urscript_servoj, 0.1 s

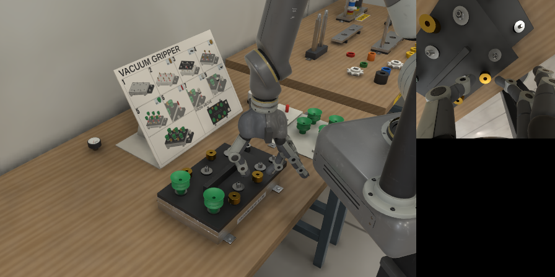R joints -65 26 -24 143 33 20 102, 299 214 893, 0 0 -100, -18 -98 0, 40, tips 0 -33 176, 30 105 171, 0 30 178, -30 108 170. Torso joints 819. Base. Camera -410 556 1510, 79 -24 -56, -28 -96 0
servoj([-1.1298, 0.4460, -0.4187, 2.4963, 0.5685, 0.3404, 1.7760])
rq_move(188)
set_thumb([0.000, -0.033, 0.176])
set_index([0.030, 0.105, 0.171])
set_middle([0.000, 0.030, 0.178])
set_ring([-0.030, 0.108, 0.170])
set_torso([0.819])
set_base([0.000, 0.000, 0.0000])

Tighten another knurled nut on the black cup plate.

servoj([-1.1662, 0.4206, -0.4671, 2.4501, 0.4366, 0.4221, 1.7281])
rq_move(180)
set_thumb([0.000, -0.036, 0.176])
set_index([0.030, 0.122, 0.159])
set_middle([0.000, 0.032, 0.178])
set_ring([-0.030, 0.120, 0.161])
set_base([0.000, 0.000, -0.0001])
